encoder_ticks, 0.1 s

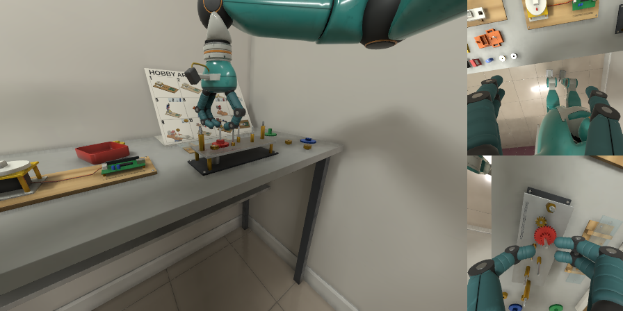R joints 103 59 -62 97 87 -96 30, 551 -166 866, 5 -2 -100, 87 49 3, 26, tips 0 -22 129, 12 21 130, -12 21 131. L joints 135 81 -68 126 -55 100 -10, 354 181 1042, -1 0 -100, 0 -100 0, 126, tips 0 75 145, 12 -74 147, -12 -74 147. Torso joints 374. Base. Camera 179 -38 937, 86 -38 -34, -40 -91 0
3219,2723,1337,3147,3033,961,2393,26,0,-22,129,12,21,130,-12,21,131,3580,2972,1277,3482,1422,3185,1930,126,0,75,145,12,-74,147,-12,-74,147,374,0,0,2048

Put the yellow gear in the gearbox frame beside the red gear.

3239,2725,1350,3138,3051,936,2389,26,0,-22,129,12,21,130,-12,21,131,3579,2972,1277,3482,1422,3184,1930,126,0,75,145,12,-74,147,-12,-74,147,374,0,0,2048
